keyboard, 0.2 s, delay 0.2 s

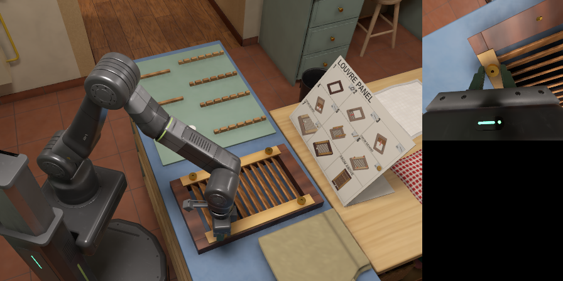R 29 1063 551, 0 100 0, -8 0 100, 33. Base. Camera 2001, 0 76 65, 100 0 0

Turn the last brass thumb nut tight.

> s1 q22
